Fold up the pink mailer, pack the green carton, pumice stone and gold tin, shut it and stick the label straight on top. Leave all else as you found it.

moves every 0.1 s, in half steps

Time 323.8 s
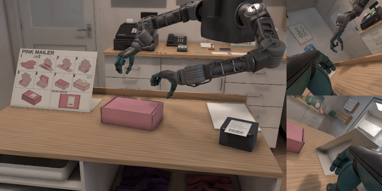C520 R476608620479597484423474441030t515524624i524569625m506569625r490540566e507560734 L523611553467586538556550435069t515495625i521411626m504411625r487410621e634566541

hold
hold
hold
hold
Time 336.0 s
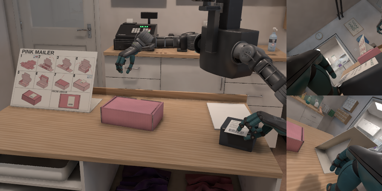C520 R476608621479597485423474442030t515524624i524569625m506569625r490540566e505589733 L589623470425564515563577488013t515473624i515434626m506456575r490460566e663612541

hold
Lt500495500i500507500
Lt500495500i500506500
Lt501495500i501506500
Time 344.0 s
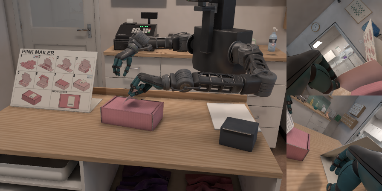C520 R474608606481597482430474434030t515524624i524569625m506569625r490540566e490589722 L489606527428569500569572497000t515460624i517449626m506455563r489456555e629598540

L482502536500510500500e482502503 B511490523
L481498537500510500500e482504503 B512490524
L478500534500510500500 B511489525
L480498535500510500500 B511488525
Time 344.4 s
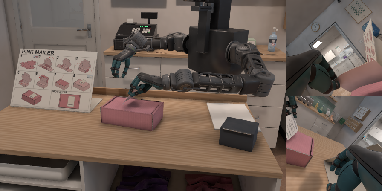C520 R472608598482597481434474429030t515524624i524569625m506569625r490540566e482589715 L489606527428569500569572497000t515460624i517449626m506455563r489456555e628599543

L482502540500510500500t503494498 B511488525
L478500538500512500500 B512488526
L478498534500512500500 B511488526
L479500532500510500500 B511487526
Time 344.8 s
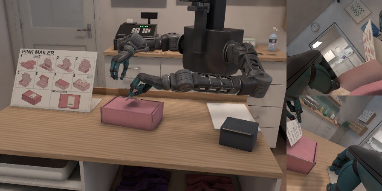C520 R472608589484597480440474425030t515524624i524569625m506569625r490540566e473589706 L489606528428569500569572497000t516460624i517449625m506455563r489456555e627601546

L480500535500510500500 B510487526
L480502535500510500500 B511487526
L479500532500510500500 B510488525
L480498528500510500500e483498502 B509488524
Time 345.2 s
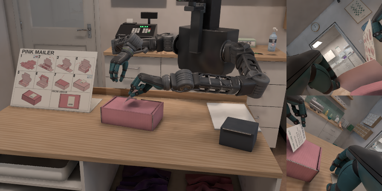C520 R472608581485597479445474420030t515524624i524569625m506569625r490540566e464589698 L489606528428569500569572497000t516460624i517449625m506455563r489456555e626603550

L480500530500510500500e483500502 B508488523
L484502528500510500500 B508488523
L482502527500508500500 B508488522
L481498521500508500500 B507489520
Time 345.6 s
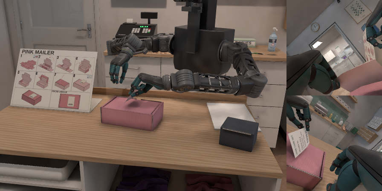C520 R473608575486597478450474417030t515524624i524569625m506569625r490540566e458589690 L489606528428569500569572497000t516460624i517449625m506455563r489456555e625604553

L484498521500508500500 B507490518
L486500520500508500500 B506491517
L488502516500506500500 B505491516
L488500516500504500500 B504492514
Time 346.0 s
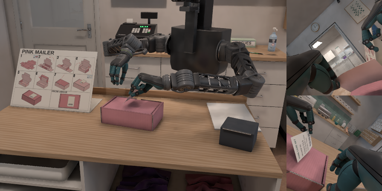C520 R473608570488597477454474415030t515524624i524569625m506569625r490540566e453589684 L489606527428569500569572497000t516460624i517449625m506455563r489456555e623605556

L489500515500504500500 B504494512
L491498511500504500500 B503495511
L493500508500504500500 B502495509
L496500507 B502496507
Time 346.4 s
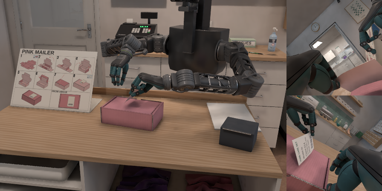C520 R474608567488597477457474414030t515524624i524569625m506569625r490540566e450589681 L490606528428569500569572497000t516460624i517449625m506455563r489456555e623605558

L494502506 B502497504
L497500501500502500500
hold
hold
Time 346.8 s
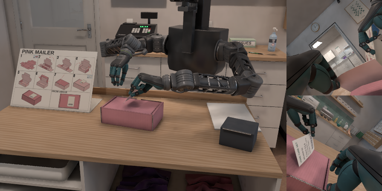C520 R474608567488597477457474413030t515524624i524569625m506569625r490540566e449589680 L489606528428569500569572497000t516460624i517449625m506455563r489456555e622606559

L493508508503488502500
L485516514509480505500t501494498i501509497
L489522515507484504500
L499528506
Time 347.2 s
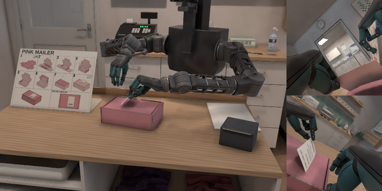C520 R474608567488597477457474413030t515524624i524569625m506569625r490540566e449589680 L488610530427568496568574506000t516461624i517450625m506455563r489456555e624604558

L508526498
L515526495
L520524493
L520526493
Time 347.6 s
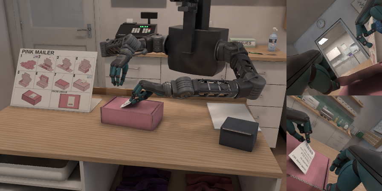C520 R474608567488597477457474413030t515524624i524569625m506569625r490540566e449589680 L491615529427568496568573506000t516461624i517450625m506455563r489456555e626608559

L517528494
L512528495
L506518497
hold
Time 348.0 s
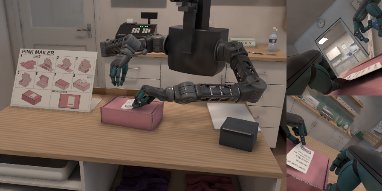C520 R474608567488597477457474413030t515524624i524569625m506569625r490540566e449589680 L493619528427568496568574506000t516461624i517450625m506455563r489456555e628612561

hold
L500500500
hold
R509502489503498499500
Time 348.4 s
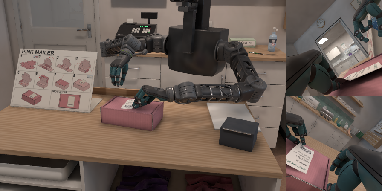C520 R474608567488597477457474413030t515524624i524569625m506569625r490540566e449589680 L493619528427568496568573506000t516461624i517450625m506455563r489456555e628612561

R522504466509494496500 L498500499500504500500
R532506447515492495500 L498500499500506500500
R536506440516492493500 L497500498500508500500
R537506443516492493500 L496498500500508500500
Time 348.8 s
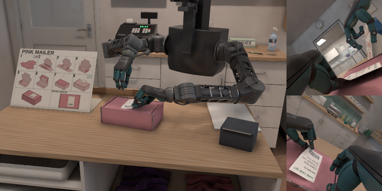C520 R481609557494599486461485409030t515524624i524569625m506569625r490540566e454588669 L492619528427568499568573503000t516461624i517450625m506455563r489456555e627614561

R538508446516490493500 L496500500502508501500
R535512446513490494500 L497500501502506501500
R532520447513492494500 L498500499500506500500
R526526459509494496500e533494459
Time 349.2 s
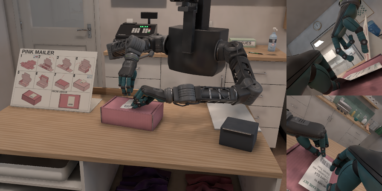C520 R488613547499600496466496406030t515524624i524569625m506569625r490540566e463587657 L492619528426568503568574500000t516461624i517450625m506455563r489456555e624616562

R514530480505498499500e515502481 L498500499e497502501
R502526497 L500500500500502500500e498496499
hold
hold
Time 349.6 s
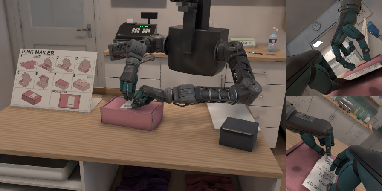C520 R489617546499600498467497406030t515524624i524569625m506569625r490540566e465587654 L492619528427568503568574500000t516461624i517450625m506455563r489456555e623615562

hold
hold
R500512500
R500520500
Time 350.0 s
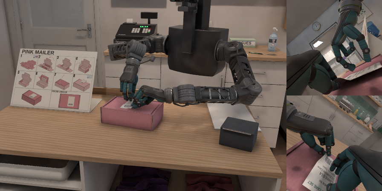C520 R489618546499600497467497406030t515524624i524569625m506569625r490540566e465588655 L492619528427568503568574500000t516461624i517450625m506455563r489456555e624615562

R500522500
R500516500
R500510500
R500506500 Lt502492497i501507497
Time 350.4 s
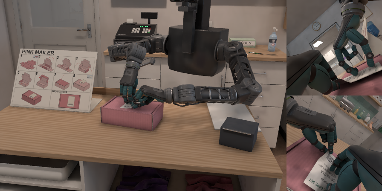C520 R489621546499600497467497406030t515524624i524569625m506569625r490540566e464589655 L492619528427568503568574500000t516461624i517450625m506455563r489456555e624615562

Ri499501500
hold
hold
R500504500
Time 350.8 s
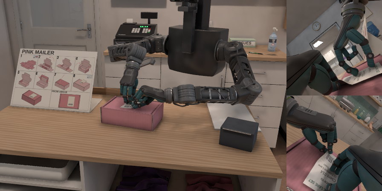C520 R489621546499600497467497406030t515524624i523569625m506569625r490540566e464590655 L492619528427568503568574500000t516463624i518452624m506455563r489456555e623615562

R500508500i500501501
R500510500
R500510500
R500512500
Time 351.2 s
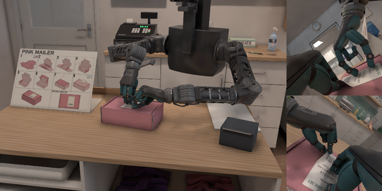C520 R489621545499600497467496406030t515524624i523568625m506569625r490540566e464590655 L492619528427568503568574499000t516463624i518453624m506455563r489456555e624615562

R499514502 Li500504498
R501514503
Rt501500501
Ri501503500
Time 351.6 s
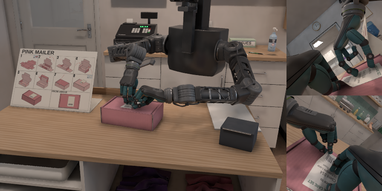C520 R489621545499600496467496406029t515525624i523569626m506569625r490540566e464590655 L491619528427568503568574499000t516463624i517453624m506455563r489456555e624616562

Rt501500501
hold
hold
hold
R500516500503500499500t500498500
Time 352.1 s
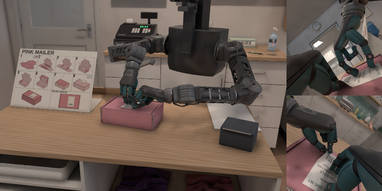C520 R489621546499600497467497406029t515525625i524570625m506569625r490540566e464590655 L491619528426568503568574499000t516463624i517453624m506455563r489456555e624616562

L500500500
R502516501505500499500i500500501 Li500503499
R502516501
R502518501505500499500
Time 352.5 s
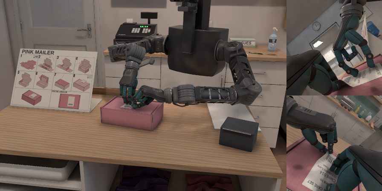C520 R489621545500600499467499406030t515524624i524569625m506569625r490540566e465590654 L491619528427568503568574499000t516463624i517452625m506455563r489456555e623616562

hold
Rt500501500
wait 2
Ri500503501
Rm500501501
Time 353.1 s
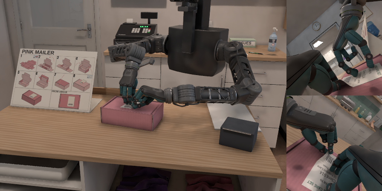C520 R489621545500600499467499406029t515525624i524568625m506569625r490540566e465590654 L491619528427568503568574499000t516463624i517452625m506455563r489456555e623616562

R501520505502500501500
Rm500502501
R501520505502500501500
hold
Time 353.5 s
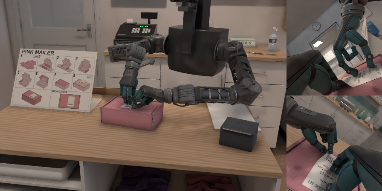C520 R489621545500600497467497406029t515525624i523569626m506569625r490540566e465590655 L491619528427568503568574499000t516463624i517452625m506455563r489456555e623616562

Rt500499500i501503500
hold
Rm500501500
Ri500503501 Lt501492498i500502499
L500498500t500497500i500501500
R501520503 L498496499t500501500i500499500
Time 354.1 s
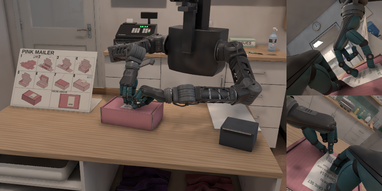C520 R489621545500600497467497406029t515525624i524569625m506570625r490540566e465590655 L491619528426568503568574500000t516464625i517452624m506455563r489456555e623615562

Rt499498500 L497496498t500503499i499497501
Rm500501501 L498496496t500504499i499494501
L498496492t499510499i498481501m500501505r500502504
L498494487t498510499i498482501m500502507r500501505
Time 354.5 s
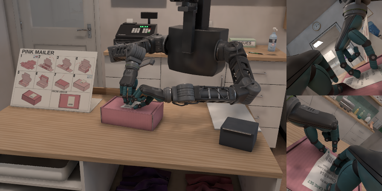C520 R489621545500600497467497406030t515525624i523569625m506569625r490540566e465590655 L490618527426568503568574499005t518471624i516446626m506456564r489457556e622615562

Ri501504501 L499496481t496508499i499490499m500502507r500501505
L504498472t494506500i500498500m500499504r500501505
Rt500498501 L507498460t491504500m500499504r501501505
Rt500499501 L507498460t490503500i500501500m500500502r501501504
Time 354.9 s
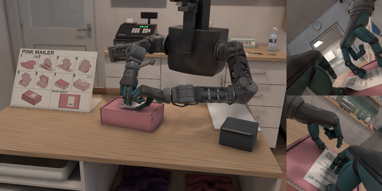C520 R489621545500600496467497406036t515523625i526577626m506571626r490540566e465590655 L490617522426568504568574500016t521477624i516436626m507456572r490459564e619615562

Rt501503499i498495499m500498499 L506500469t488501500m500500502
Rt501508498i498489498m500495498r500500498 Lt487500500
Rt500510498i498488498m500494498r500500497 L508500491t487500500m500500501
R501520505t501512497i498488498m500494498r500500497 Lt489500500
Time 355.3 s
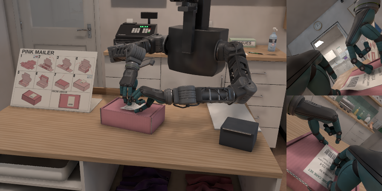C520 R489621545500600496467496406021t516532623i524571625m506565624r490540564e465590655 L491617518426568503568574500016t509477624i516436626m507457574r490459566e617614562

Rt501509498r500500497 L502502504500500500500t502499500
R502522508t499490502i500498501m500505502r500500503 Lt506495501
Ri500500501 Lt507493501
R501522505t499478502i500513501m500516502 L514488496t504494500
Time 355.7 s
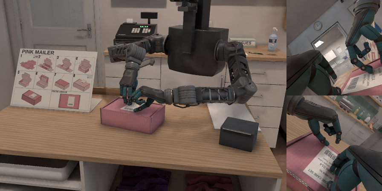C520 R489621545500600497467497406024t515529623i524568625m506568625r490540566e465590655 L491617518426568503568574500010t514472625i516436626m507457574r490459566e618614562

R502522501t499468500i500528500m500521501 L539464483
R499522497504502500500t500462499i500535499m500532500 L564444481e551472488
R499522493504504500500t500472497i499533497m500530498 L577442491e569472489
R499522493t500482498i499524495m500524498 L579444506e577476493
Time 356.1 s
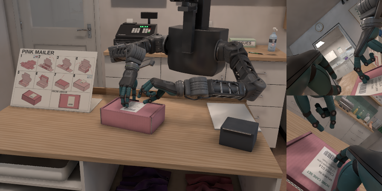C520 R488622543499600497465497406087t514499624i523604623m506597623r490540566e466590654 L503606515426568503568574500008t515469624i516436626m507457574r490459566e626610560

R502520497t501487498i500499501m500518499 L580450521e582476498
R503520499505502499500i501489503 L580452529e583476504
R504518498503504499500i501487503m500505501 L582452530
R503518495t501498500i500495502m500500502 L572458527
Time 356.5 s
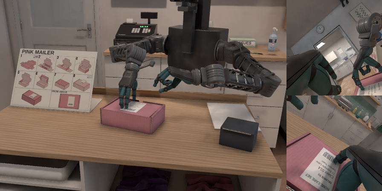C520 R488622541499600496464496407095t513494624i524599625m506609623r490540566e467590652 L519596520426567503568574500008t515469624i516436626m507457574r490459566e643605560

R503518495505502499500t502517502i500491502m500487503r500500498 L559466522
R503518495505502499500t503533501i500486502m500478502r500500497 L537480516
R501520494505504499500t503542497i500480501m500473500r500500497
R501522494t502534497i499486501m500480500r500500497
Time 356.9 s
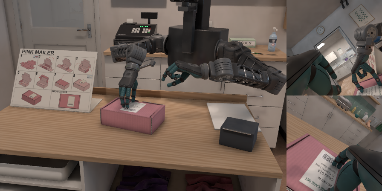C520 R488621540499600497463497407064t514510626i523589627m506590625r490540563e469589651 L525592522426567503568574500008t515469624i516436626m507457574r490459566e651603562

R499524493t502520497i500491499m500493499r500500497
R498522492504502500500t501503499i500496500m500504501r500500497
R498522492504504500500t501496500i500500499m500508501r500501497
R499522490t501494500i500503500m500508501r500501497
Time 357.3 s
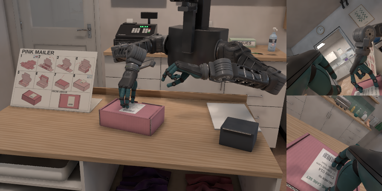C520 R488621538499600497461497408055t514515625i523583626m506586625r490541559e470589649 L525592523426567503567574500008t515469624i516436626m507457574r490459566e651603562

R499522490t501494500i500507500m500508500r500501497
R499516493505502499500t501493500i501509500m500507500r500501498 L502500501
R499504497t501494500i501512500m500506500r500501501
R505494499t501493500i501512500m500502500r500500503
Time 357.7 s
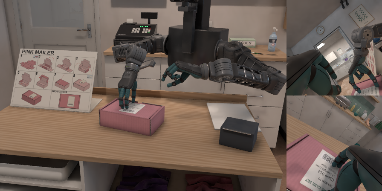C520 R488621537500600498460498408070t515506625i523589626m506593625r490542558e472588648 L525592523426567503568574500008t515469624i516436626m507457574r490459566e651603562

R512482495t501494500r500499504
R525478489t500493499i500504499m500502500r500499506
R536484481r500499506
R540500482
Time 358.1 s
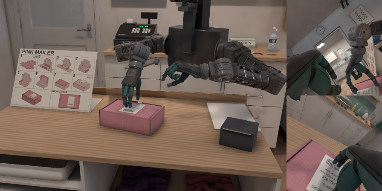C520 R493618534500600499460499408081t515499624i523595625m506595625r490541565e475587645 L525592523426567503568574500008t515469624i516436626m507457574r490459566e651603562

R529514486r500499502
R512524495
R503524499
R500520500
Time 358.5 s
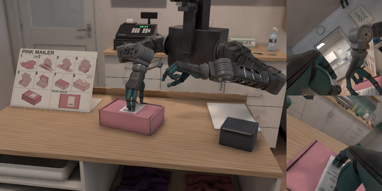C520 R496621533500600499460499408081t515499624i523595625m506594625r490540566e478588643 L525592523426568503568574500008t515469624i516436626m507457574r490459566e651603562

R500520500
R501522503
hold
Rm501503502
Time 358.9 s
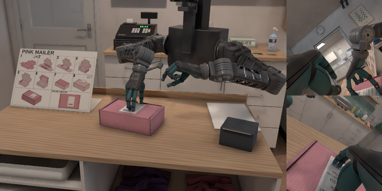C520 R496621533499600497460497408081t515499624i523595625m506593624r490540566e477589643 L525592523426567503567574500008t515469624i516436626m507457574r490459566e651603562

Rm501504502
hold
Rm501505502
Rm501505503
Rm501506503
hold
Rm501507502
L503500502
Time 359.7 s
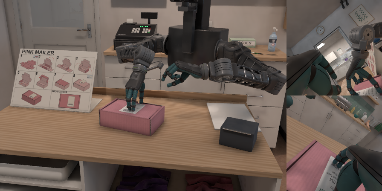C520 R496621533498600496460496408081t515499624i523595625m506593625r490540566e477589643 L525592523426567503567574500008t515469624i516436626m507457574r490459566e651603562

Rm502508501
Rm502509501
L502502501
Rm501509501
R502520501m501510501
R502510501
